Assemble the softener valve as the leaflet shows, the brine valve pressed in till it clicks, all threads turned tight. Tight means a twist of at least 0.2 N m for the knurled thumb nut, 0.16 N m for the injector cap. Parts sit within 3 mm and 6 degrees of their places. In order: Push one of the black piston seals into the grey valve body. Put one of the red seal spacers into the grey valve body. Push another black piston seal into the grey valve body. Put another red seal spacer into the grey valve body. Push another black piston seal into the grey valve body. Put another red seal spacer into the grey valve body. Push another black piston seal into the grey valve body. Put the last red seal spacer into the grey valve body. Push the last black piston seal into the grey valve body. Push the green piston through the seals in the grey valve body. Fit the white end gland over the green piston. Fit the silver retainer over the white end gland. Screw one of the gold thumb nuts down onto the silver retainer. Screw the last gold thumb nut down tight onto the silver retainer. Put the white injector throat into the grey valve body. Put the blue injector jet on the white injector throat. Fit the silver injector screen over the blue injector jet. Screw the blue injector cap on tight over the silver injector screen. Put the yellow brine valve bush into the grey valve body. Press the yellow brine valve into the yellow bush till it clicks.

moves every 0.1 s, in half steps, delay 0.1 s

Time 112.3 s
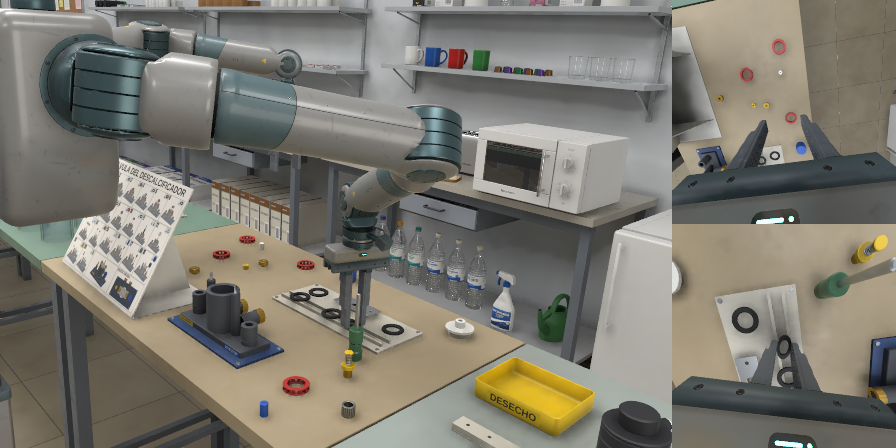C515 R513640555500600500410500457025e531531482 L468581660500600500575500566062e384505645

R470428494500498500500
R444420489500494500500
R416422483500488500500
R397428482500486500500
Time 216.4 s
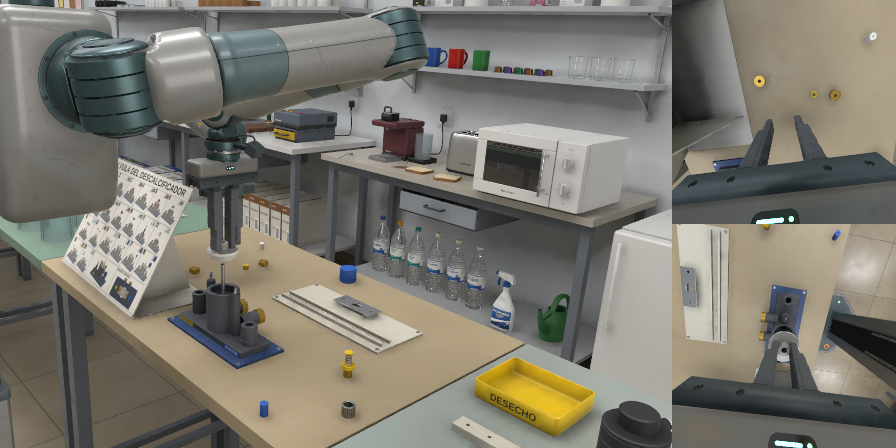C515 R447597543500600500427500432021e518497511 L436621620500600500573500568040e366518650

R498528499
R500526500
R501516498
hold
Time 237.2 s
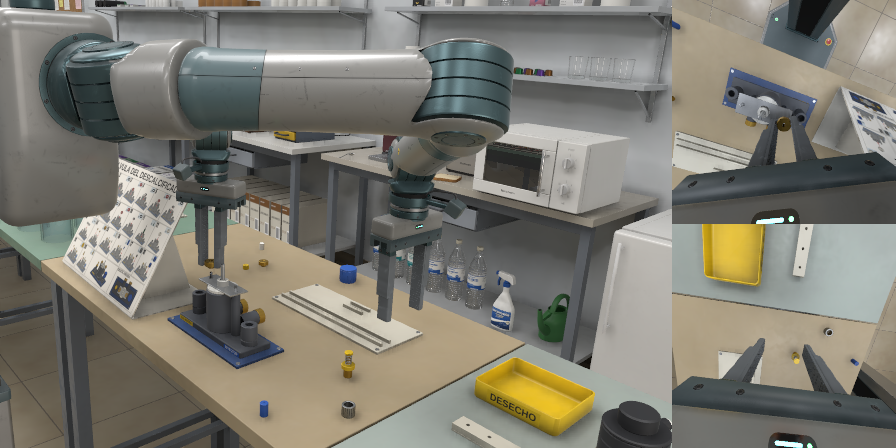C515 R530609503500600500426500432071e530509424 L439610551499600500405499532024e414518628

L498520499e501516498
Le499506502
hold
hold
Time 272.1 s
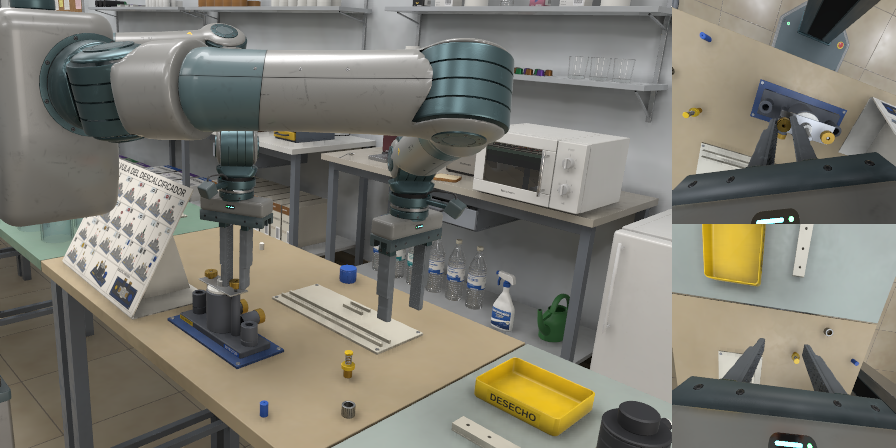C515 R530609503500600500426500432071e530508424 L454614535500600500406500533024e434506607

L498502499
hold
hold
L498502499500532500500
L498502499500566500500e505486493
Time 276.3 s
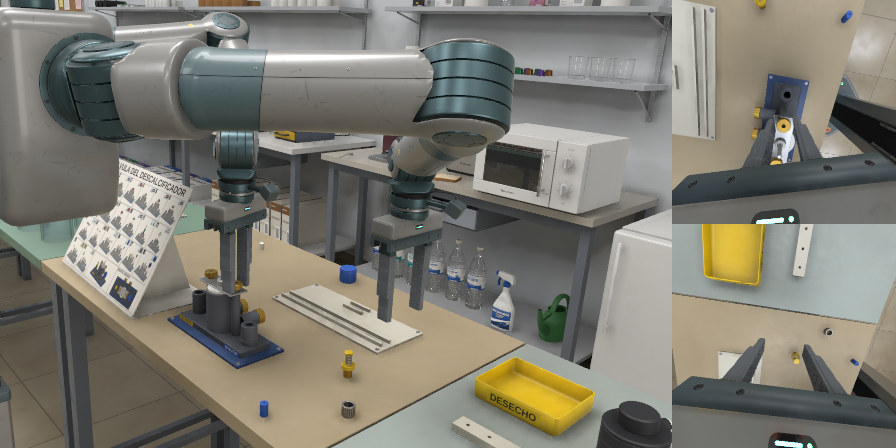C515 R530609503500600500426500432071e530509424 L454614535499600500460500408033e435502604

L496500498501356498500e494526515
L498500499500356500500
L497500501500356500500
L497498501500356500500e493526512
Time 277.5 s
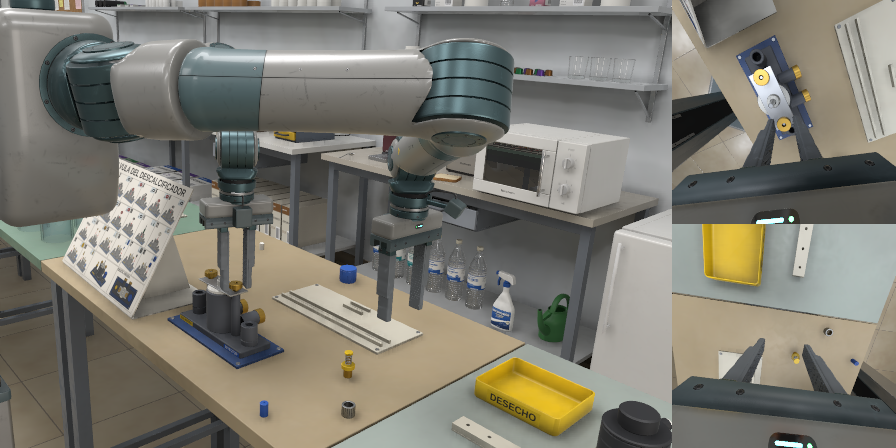C515 R530609503500600500426500432071e530508424 L454614535499600500584501554033e432517611

L497498501501356498500
L498498499501356498500
L498498499500356500500
L496498498500356500500e491536507
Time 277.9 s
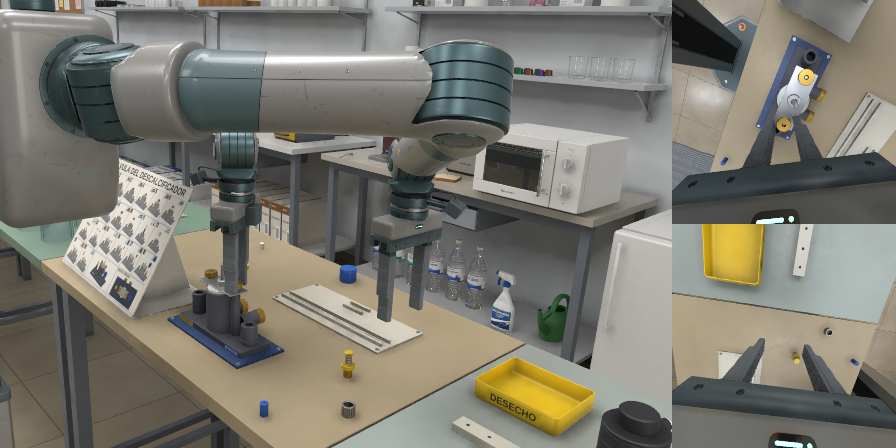C515 R530609503500600500426500432071e530509424 L454614535500600500515500599033e430522613

L497500501500356500500
L496500500502358501500
L496500500502370501500
L497498501503388499500e492530503
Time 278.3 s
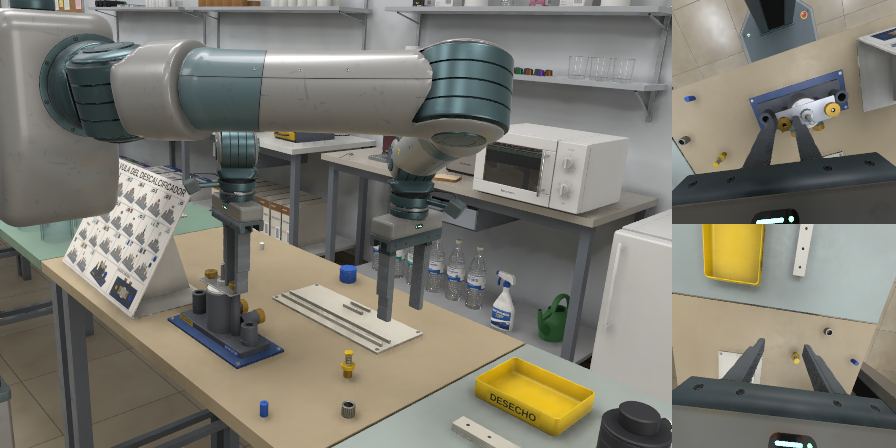C515 R530609503500600500426500432071e530509424 L454614535499600500436500577033e428529614

L498498499501426498500
L498498499501466498485
L496500498500516500500
L498502499500560500500
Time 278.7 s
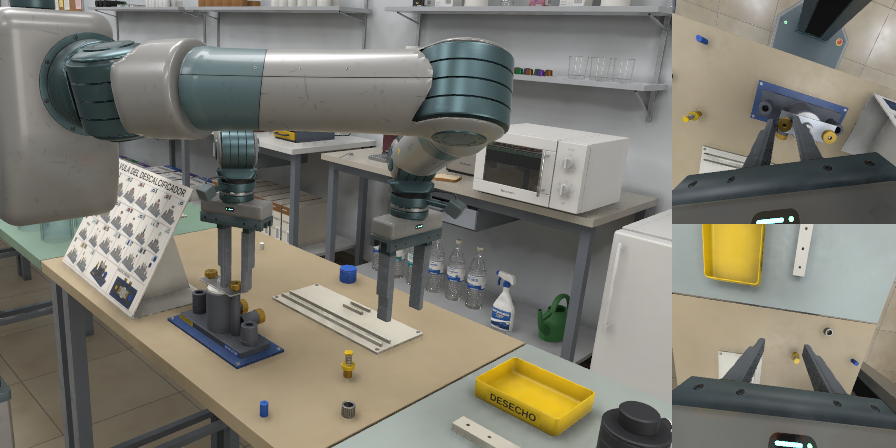C515 R530609503500600500426500432071e530508424 L454614535499600500407499536025e427533614

L498502499500600500500e510468498
L498502499500624500500
L498502499498638499500
L498502499498644499500
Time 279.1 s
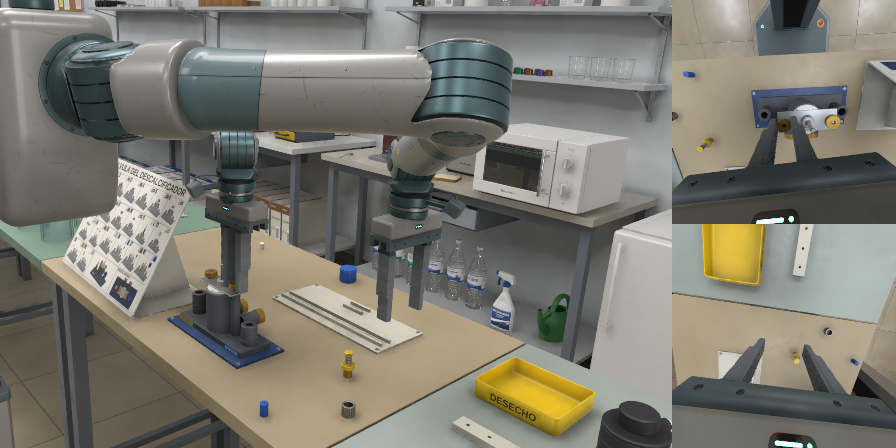C515 R530609503500600500426500432071e530509424 L454614535499600500433499574025e429529613

L498502499498646499500e510462491
L498502499500646500500
L498502499500646500500
L498502499500646500500
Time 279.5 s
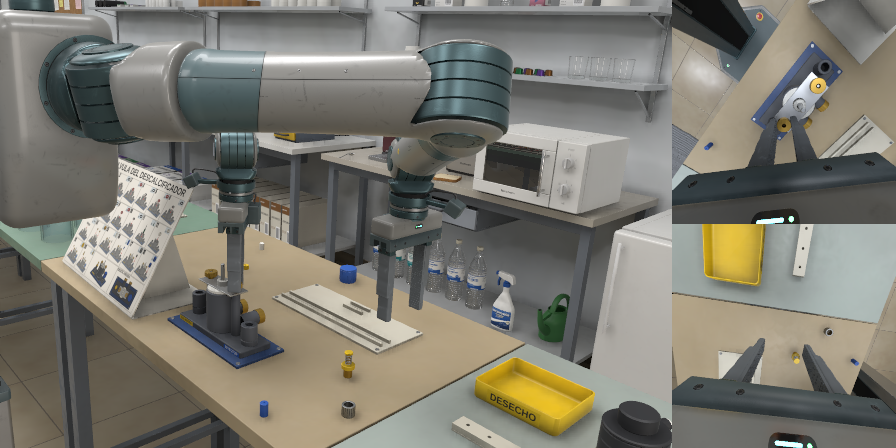C515 R530609503500600500426500432071e530509424 L454614535500600500510500600025e430522612

L498502499498646499500e509466489
L498502499498646499500
L498502499500646500500
L498502499500646500500
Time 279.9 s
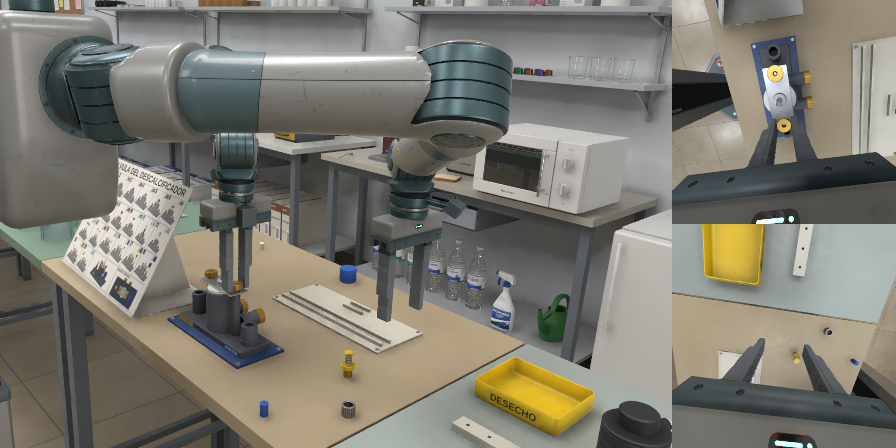C515 R530609503500600500426500432071e530509424 L454614535500600500581500558025e432516611

L498502499500646500500e509472489
Re502494505 L498502499500646500500
L498502499500646500500
L498502499500646500500
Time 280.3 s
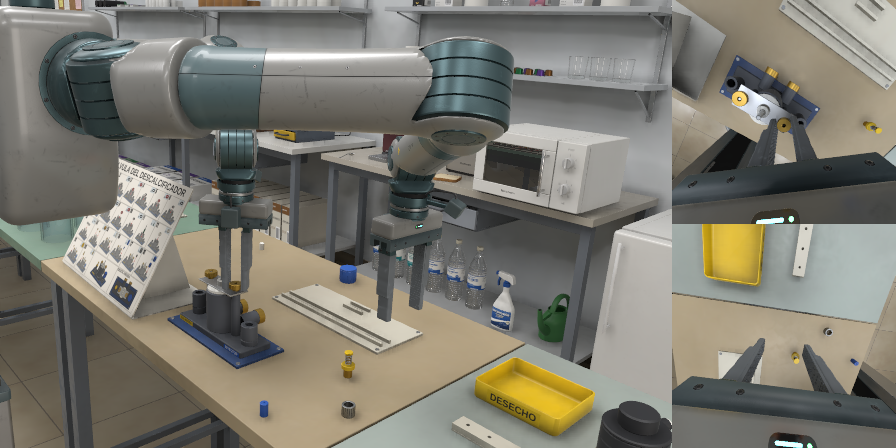C515 R530609503500600500426500432071e530508424 L454614535500600500597500477025e433511609

L498502499499646502500e507472488
L498502499499646502500
L498502499500644500500
L498502499500644500500
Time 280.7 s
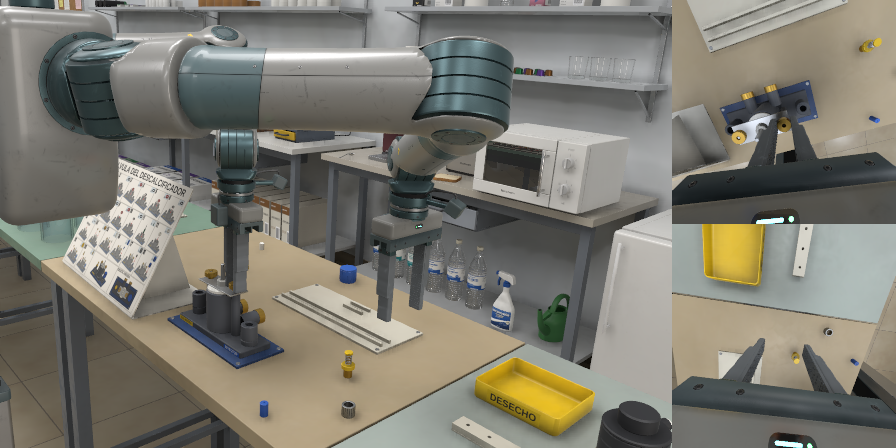C515 R530609503500600500426500432071e530508424 L454614535499600500546500411025e434506607

L498502499498644499500e506478487
L498502499500646500500
L498502499498644499500
L498502499500634500500
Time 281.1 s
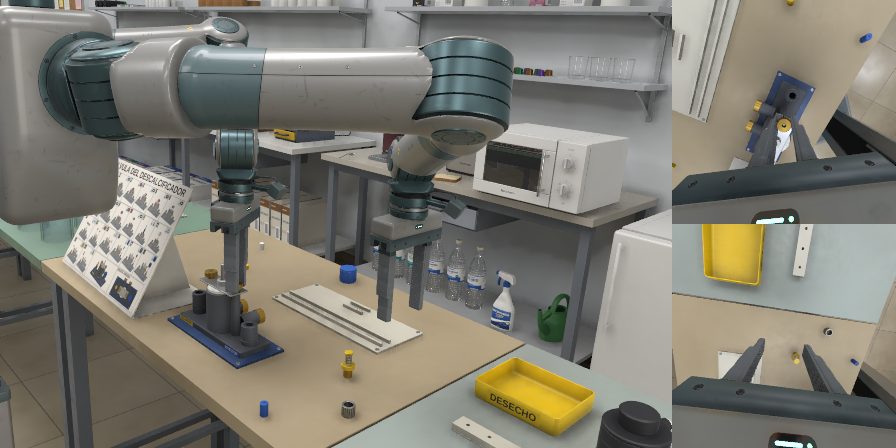C515 R530609503500600500426500432071e530508424 L454614535499600500465500407025e435502605

L498502499500616500500
L498502499500580500500
hold
L498502499500516500500
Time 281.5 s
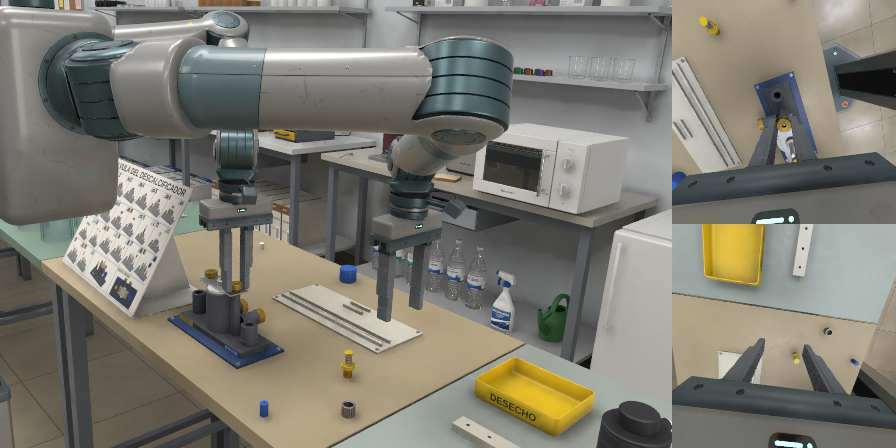C515 R530609503500600500426500432071e530508424 L454614535499600500413500452025e436500603

Le502496496
hold
hold
L498500499499466497510
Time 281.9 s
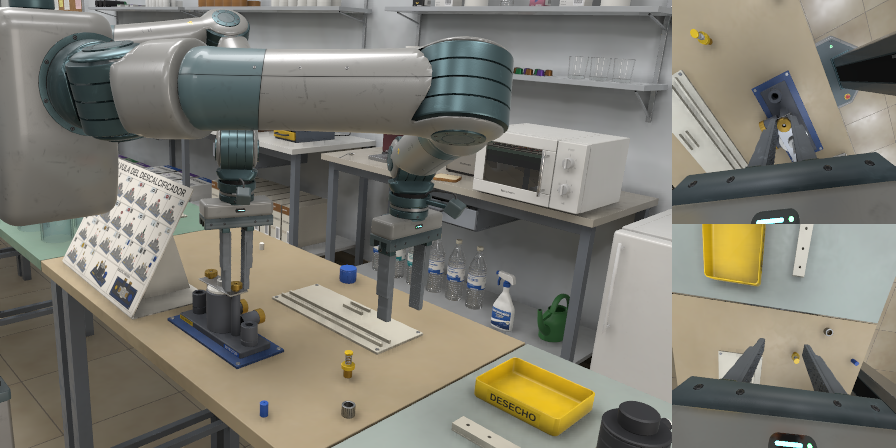C515 R530609503500600500426500432071e530508424 L454614535499600500409499458025e436499602

L498498499499432497508e494522515
L496498500500394500500e487554529
L496496500500374500500
L496498500500362500500
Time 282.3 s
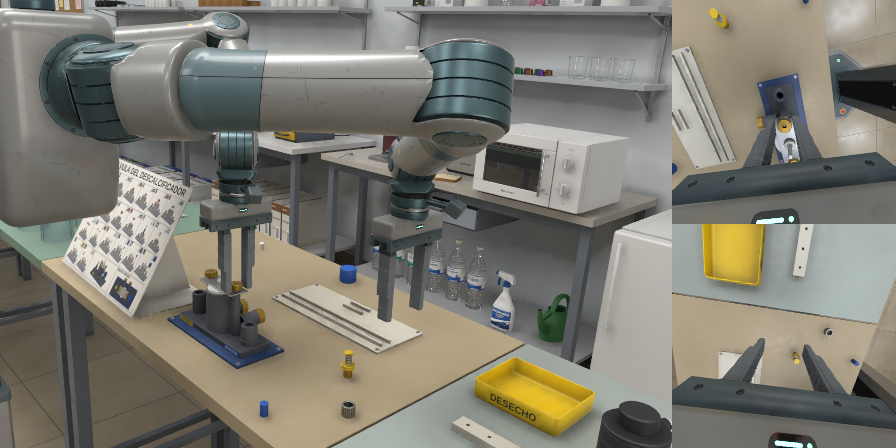C515 R530609503500600500426500432071e530508424 L454614535500600500427500432033e435502604

L497498501501356498500
L496500498500356500500
L498498499500356500500
L497498501500356500500e493528512
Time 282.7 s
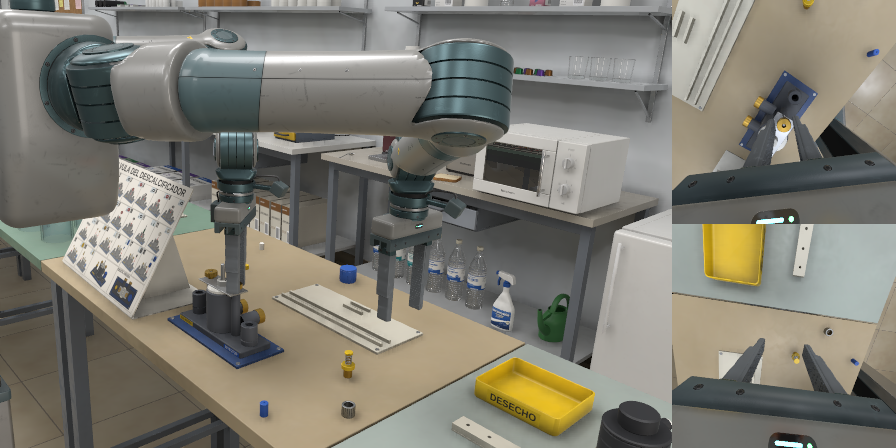C515 R530609503500600500426500432071e530509424 L454614535500600500500500400033e433509608

L497498501500356500500
L496500500500356500500
L496500498500356500500
L497500501501356498500e491534511
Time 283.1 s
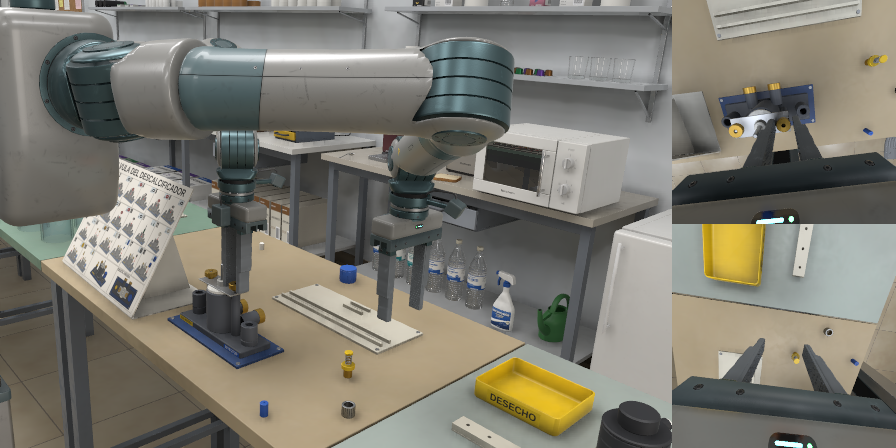C515 R530609503500600500426500432071e530508424 L454614535499600500575500434033e432514610

L497498501501356498500
L497498501501356498500e492528509
L496498498500356500500
L498498499500354500500
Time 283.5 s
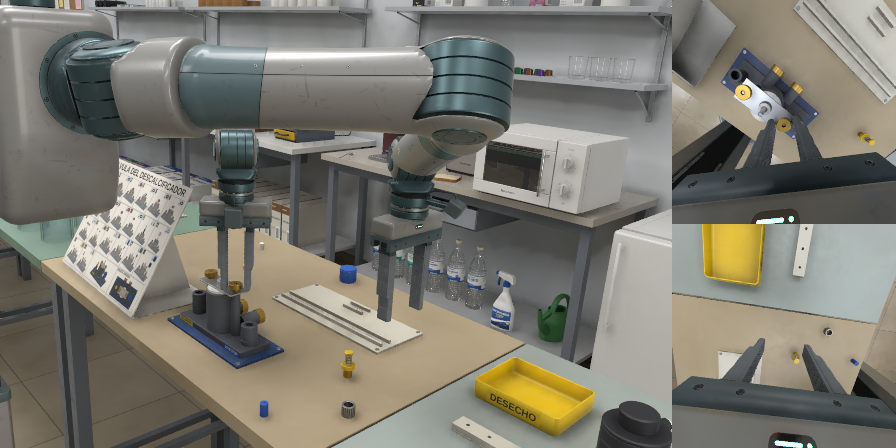C515 R530609503500600500426500432071e530508424 L454614535500600500599500513033e430520612

L496498500500354500500
L497500501500356500500e491534505
L496500500500356500500
L498498499502356501500
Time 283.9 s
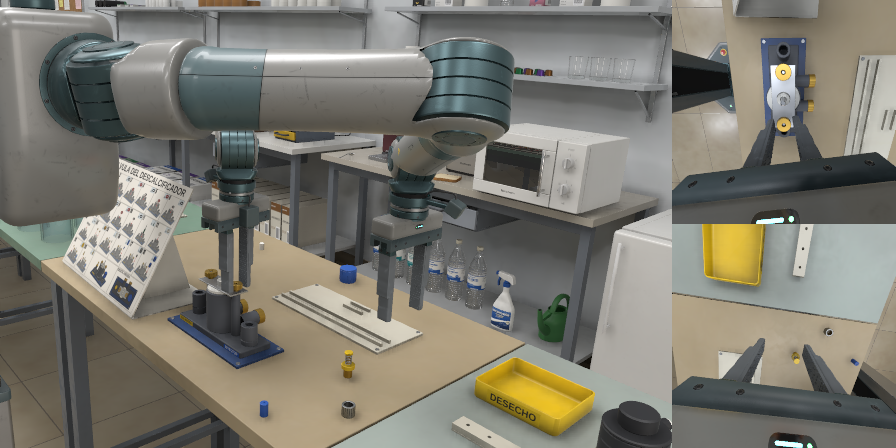C515 R530609503500600500426500432071e530508424 L454614535500600500555500583033e429526613

L496498498502356501500
L498498499503356499500
L497500501501356498500
L497498501501358498500e488538502
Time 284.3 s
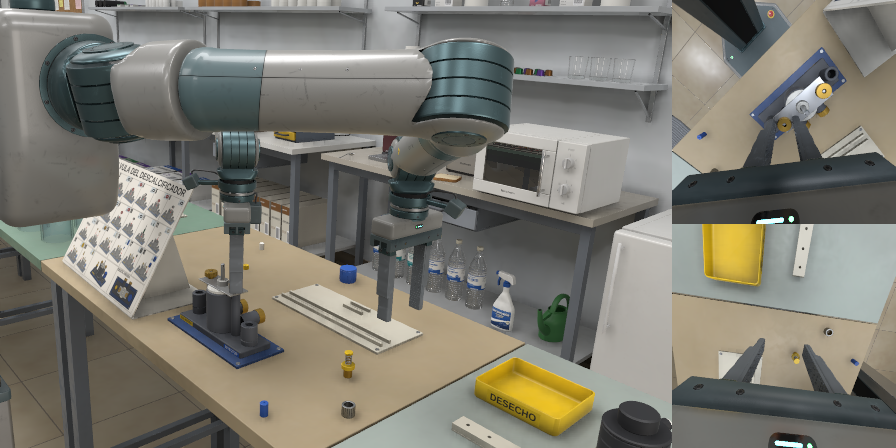C515 R530609503500600500426500432071e530508424 L454614535499600500474500597033e427533614

L496500500500370500500
L497498501500388500500
L498500499500424500500
L498498499501464498486
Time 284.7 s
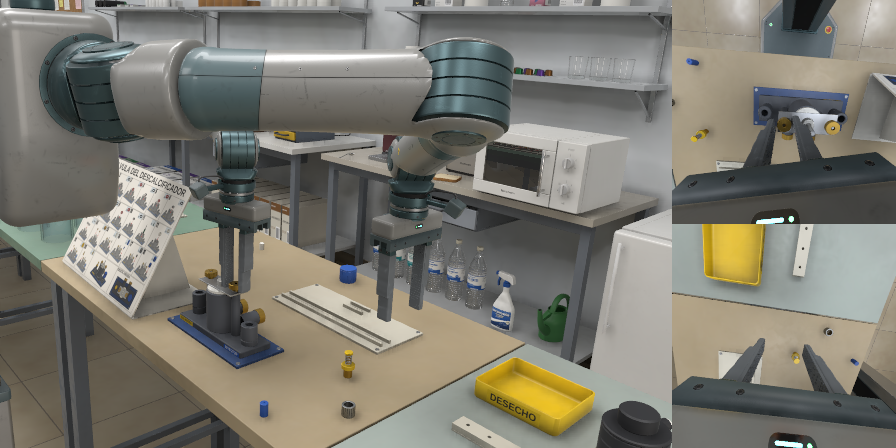C515 R530609503500600500426500432071e530508424 L454614535499600500414500550033e425539614

L496500498501516498500
L496502500500560500500
L498502499500600500500
L498502499500624500500e514456497
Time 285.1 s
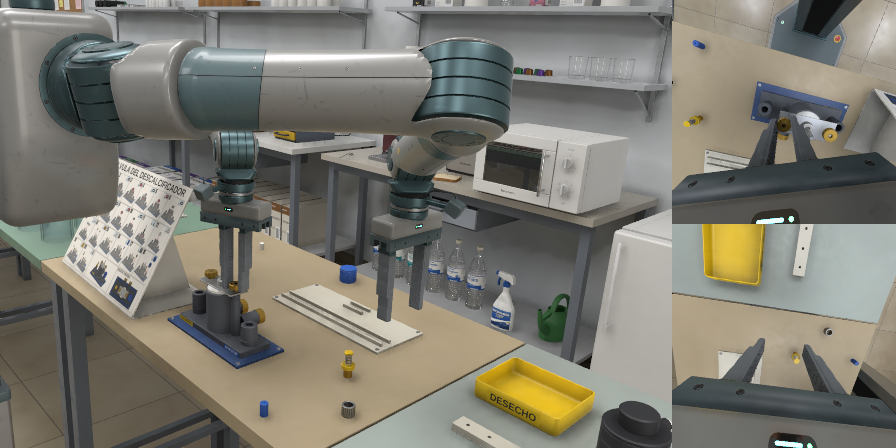C515 R530609503500600500426500432071e530508424 L454614535500600500412500547024e425540614

L498502499500638500494
L498502499500644500500
L498502499500646500500
L498502499500646500500
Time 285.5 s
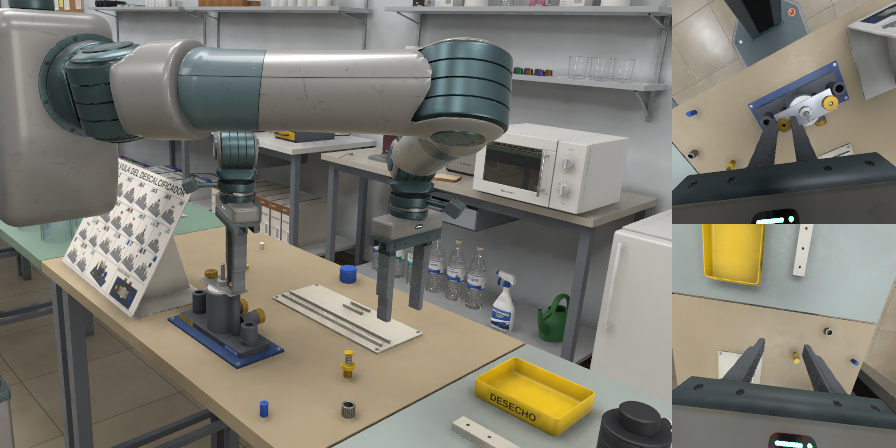C515 R530609503500600500426500432071e530508424 L454614535499600500468500595024e427533614

L498502499498646499500e509462495
L498502499498646499500
L498502499498646499500
L498502499500646500500
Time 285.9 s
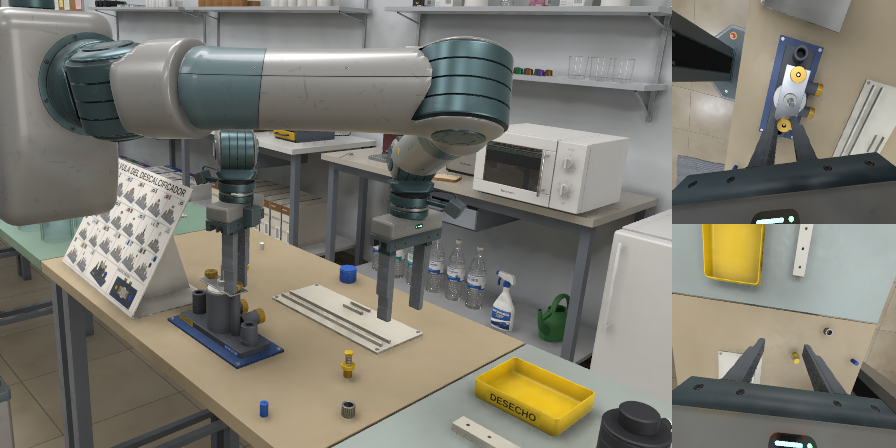C515 R530609503500600500426500432071e530508424 L454614535500600500551500586024e429526613

L498502499500646500500
L498502499500644500500e510464491
L498502499499644502500
L498502499499644502500
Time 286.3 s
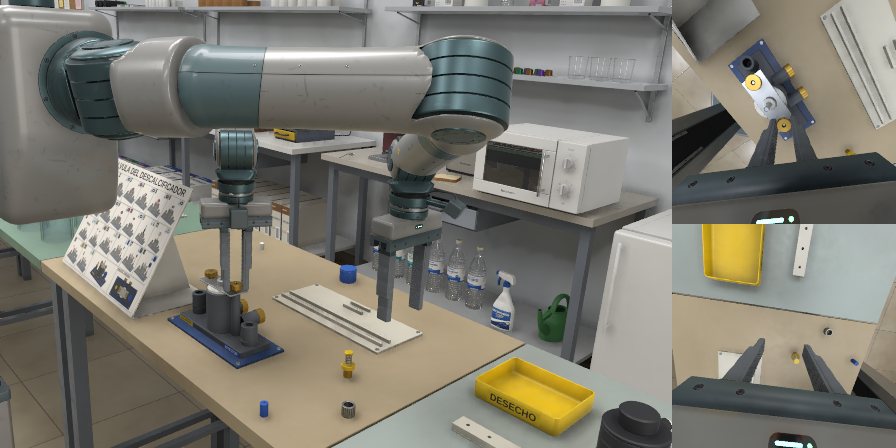C515 R530609503500600500426500432071e530508424 L454614535500600500598500519024e431520612

L498500499500646500500
L498500499498646499500e507470488
L498500499498646499500
L498500499498644499500e507468488
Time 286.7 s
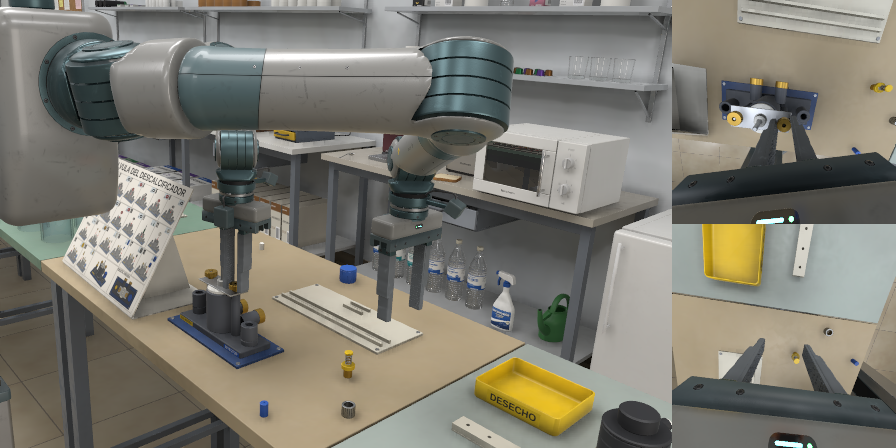C515 R530609503500600500426500432071e530508424 L454614535500600500579501438024e432515610

L498500499500644500500
L498500499500644500500
L498500499500644500500
L498500499500644500500e507472490
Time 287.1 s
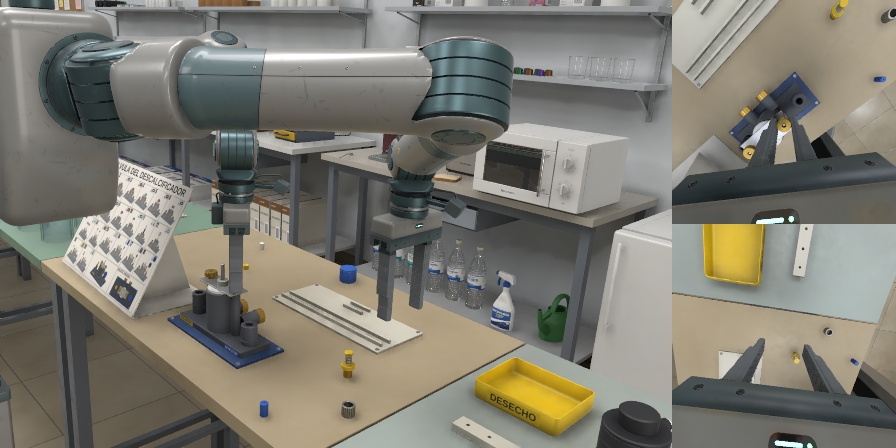C515 R530609503500600500426500432071e530508424 L454615535500600500506500400024e434509608

L498500499498644499500
L498500499498632499500
L498500499500616500500
L498500499500580500500
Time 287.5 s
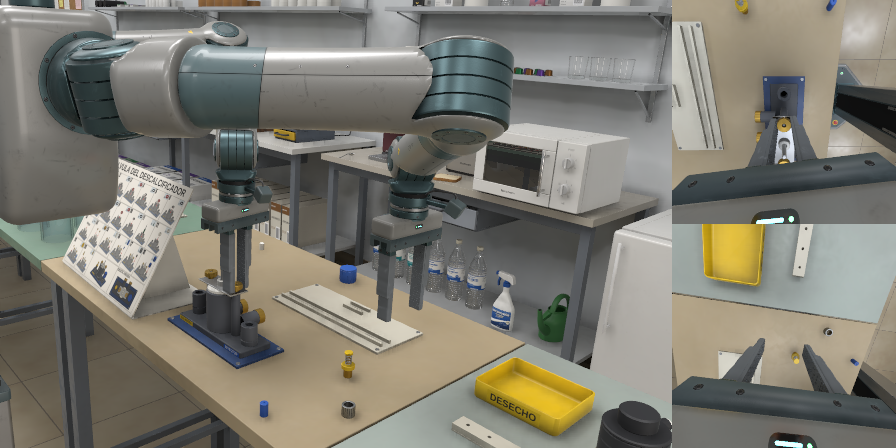C515 R530609503500600500426500432071e530508424 L454615535500600500430500429024e435505606

hold
hold
hold
hold
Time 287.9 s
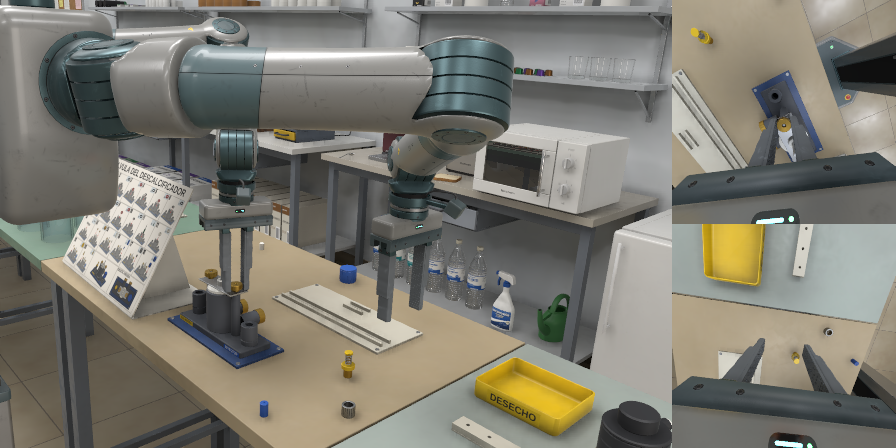C515 R530609503500600500426500432071e530508424 L454615535500600500410500457024e435503605

L498500499500468500510
L498498499500432500509e497506507
L498496499500394500500
L497496501501372498500
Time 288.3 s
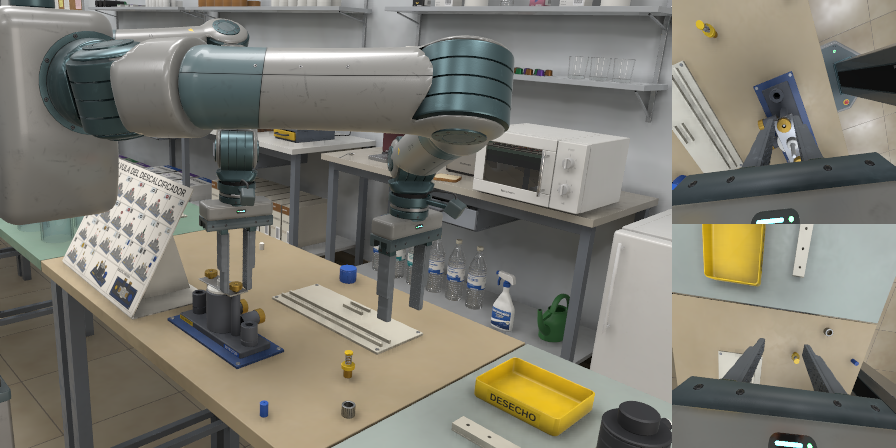C515 R530609503500600500426500432071e530508424 L454615535499600500417500445034e435504605

L496498500501362498500
L496500500500358500500e492528514
L496498500500356500500
L497498501500356500500
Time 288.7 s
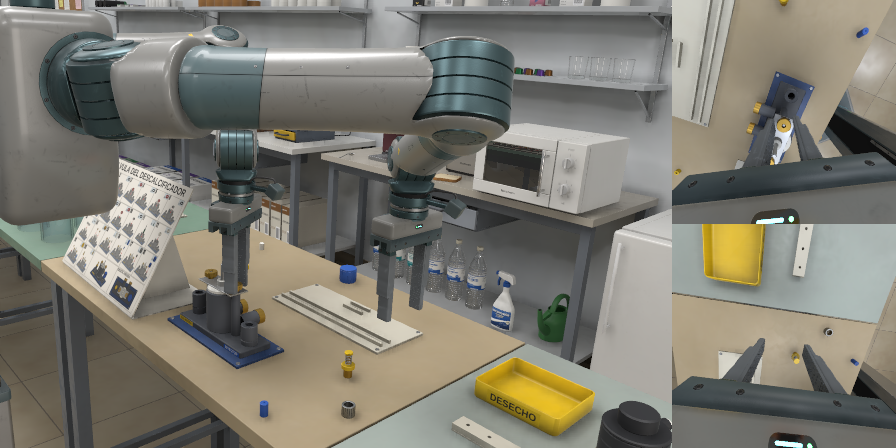C515 R530609503500600500426500432071e530508424 L454614535500600500479500402033e434508607

L496498498501356498500
L496500498501356498500
L496500500500356500500e493534512
L497498501500356500500
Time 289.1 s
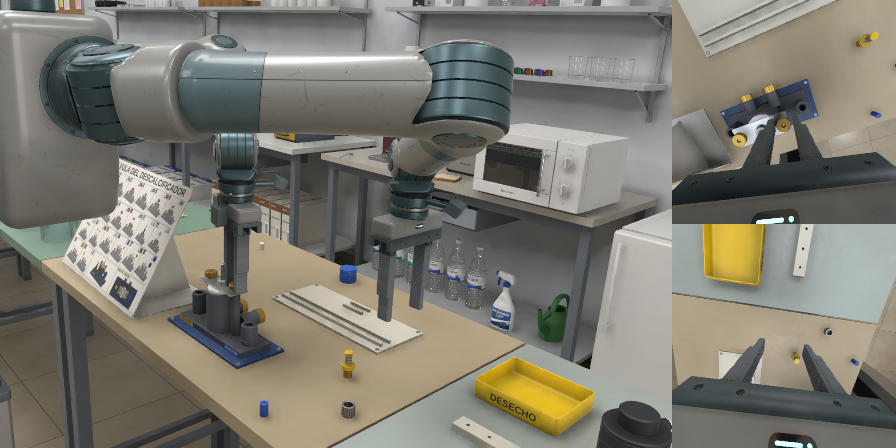C515 R530609503500600500426500432071e530509424 L454614535500600501560501420033e433512609

L497498501500356500500
L498500499501356498500e491534511
Re501502503 L498498499501356498500
L498498499501356498500e492530509
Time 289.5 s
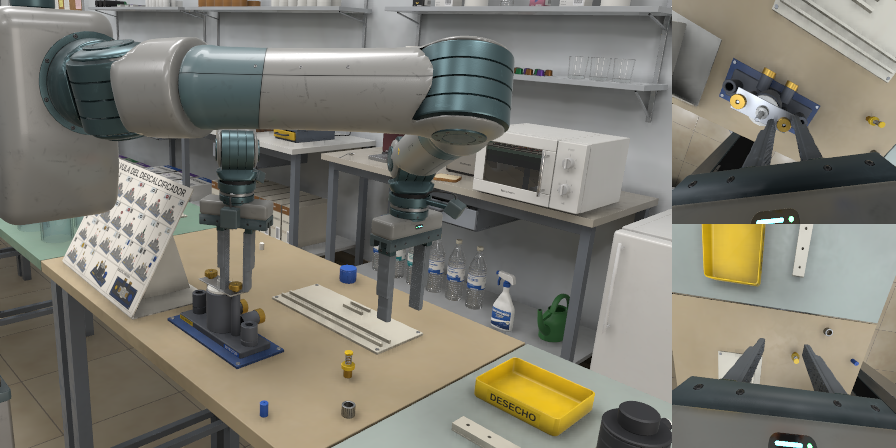C515 R530609503500600500426500432071e530508424 L454614535499600500600501492033e431518611

L496500500500354500500
L496498500500354500500
L497498501500356500500e491534505
L497498501501356498500
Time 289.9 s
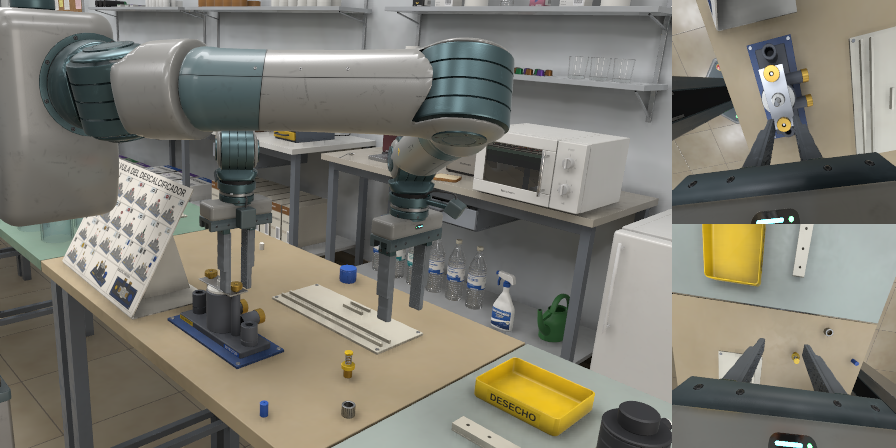C515 R530609503500600500426500432071e530508424 L454614535499600500572501570033e430524613

L498500499503356499500
L496498498501356498500
L496500498500356500500e489538504
L497498501500356500500
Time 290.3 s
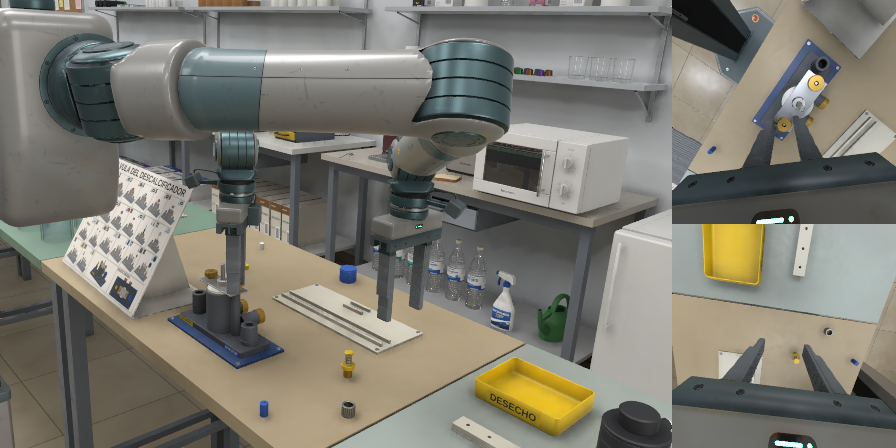C515 R530609503500600500426500432071e530508424 L454614535500600500495500600033e428530614

L497500501500358500500
L497498501502370501500
L496500500503388499500
L497498501501424498500
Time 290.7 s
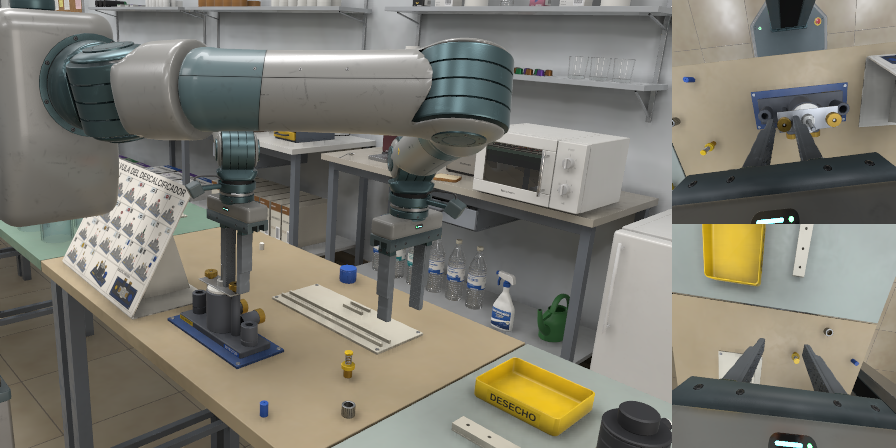C515 R530609503500600500426500432071e530508424 L454614535499600500423500564033e426537614

L498500499501464498485
L498500499500516500500
L496500498500560500500
L498502499500600500500e508468501
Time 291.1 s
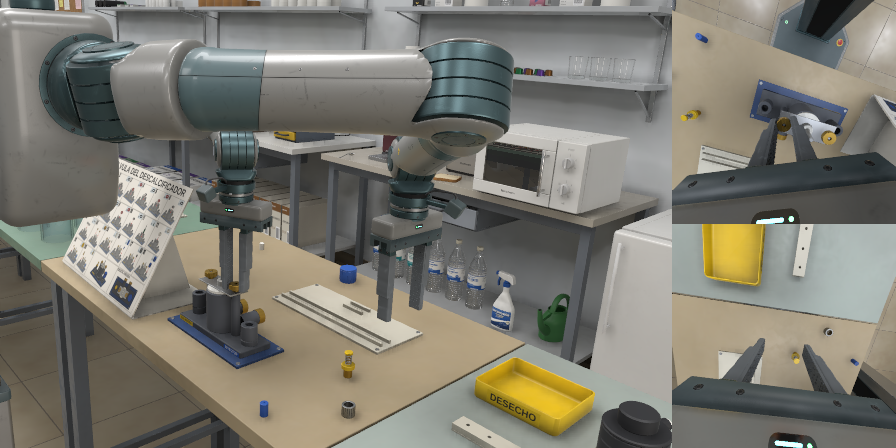C515 R530609503500600500426500432071e530508424 L454615535500600500407500538025e425540614

L498502499500624500500
L498502499500638500500
L498502499500644500500e512458498
L498502499500646500500
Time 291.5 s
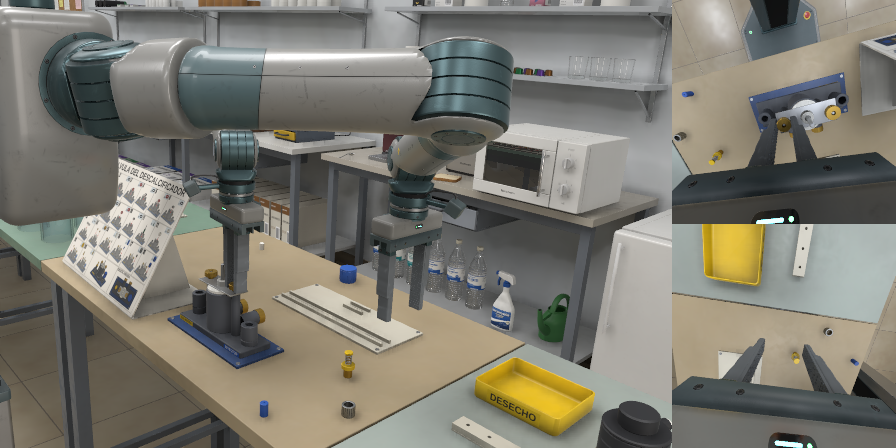C515 R530609503500600500426500432071e530508424 L454615535500600500449500586025e427534614

L498502499500646500500
L498502499499644502500
L498502499499644502500e511460494
L498500499500644500500
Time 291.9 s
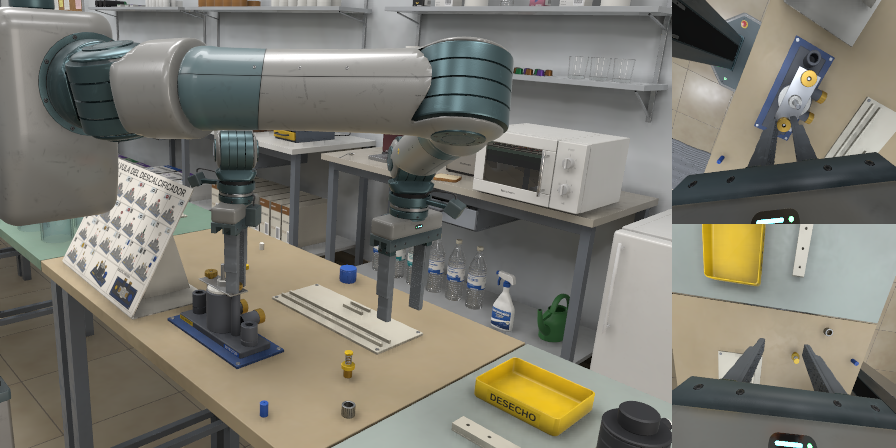C515 R530609503500600500426500432071e530508424 L454615535500600500531500595025e429528613

L498500499498646499500
L498500499498646499500
L497500501500644500500e510462491
Re501502503 L497500501500644500500
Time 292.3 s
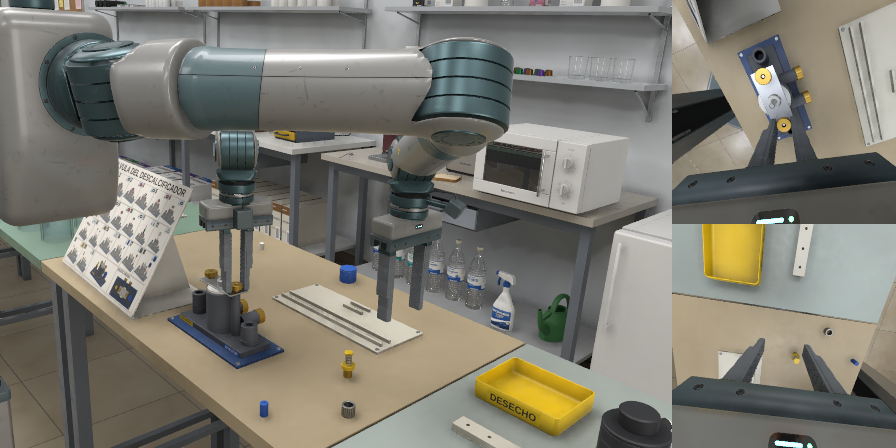C515 R530609503500600500426500432071e530508424 L454615535500600500592500539024e431521612

L497500501500644500500
L497500501500644500500
L497500501500644500500
L499500502500644500500
